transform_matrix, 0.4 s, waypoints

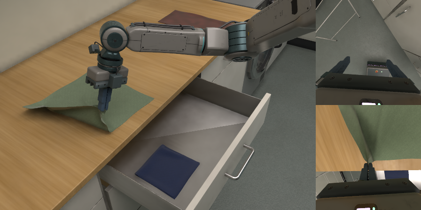R 562 -501 979, 29 20 -94, -76 -55 -35, 2. L 724 239 900, 0 0 -100, 0 -100 0, 110. Camera 486 177 1534, -10 -76 -65, -99 16 -4
right matrix: 0.582 -0.760 0.290 0.562 -0.813 -0.546 0.202 -0.501 0.005 -0.353 -0.936 0.979; gripper: 0.002
left matrix: 1.000 0.000 -0.003 0.724 0.000 -1.000 0.002 0.239 -0.003 -0.002 -1.000 0.900; gripper: 0.110

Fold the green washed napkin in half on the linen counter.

right matrix: 0.579 -0.660 0.479 0.495 -0.816 -0.463 0.347 -0.548 -0.007 -0.591 -0.807 0.949; gripper: 0.000
left matrix: 1.000 0.000 -0.001 0.724 0.000 -1.000 0.001 0.239 -0.001 -0.001 -1.000 0.900
